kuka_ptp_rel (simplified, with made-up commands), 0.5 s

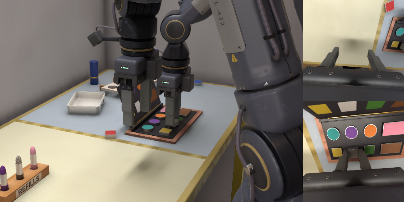R joints -25 31 -15 110 -17 44 16, 422 -140 831, 0 0 -100, 14 -99 0, 24. L joints -36 26 -8 105 -16 60 45, 398 59 917, 0 0 -100, 14 -99 0, 70. Torso joints 420. Camera -68 796 1259, 48 -81 -34, -86 -51 2

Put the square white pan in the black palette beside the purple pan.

R: PTP_REL {A1 0.03, A2 0.32, A3 0.03, A4 -0.20, A5 0.05, A6 -0.11, A7 0.02}
R: GRIP(20.5)
L: PTP_REL {A1 -0.20, A2 -0.01, A3 0.07, A4 -0.08, A5 0.04, A6 0.16, A7 0.22}
